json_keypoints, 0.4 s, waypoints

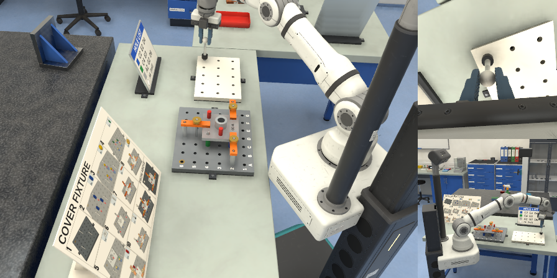R 788 124 962, 0 0 -100, -67 -74 0, 24. Base. Camera -497 773 1816, 63 -34 -70, -44 -90 4
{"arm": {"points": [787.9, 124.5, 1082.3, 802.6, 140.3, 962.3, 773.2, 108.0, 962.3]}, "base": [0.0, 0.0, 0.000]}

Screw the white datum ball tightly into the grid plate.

{"arm": {"points": [764.3, 139.8, 1131.5, 775.0, 152.7, 1011.5, 754.1, 126.4, 1011.6]}, "base": [0.2, 0.0, 0.000]}
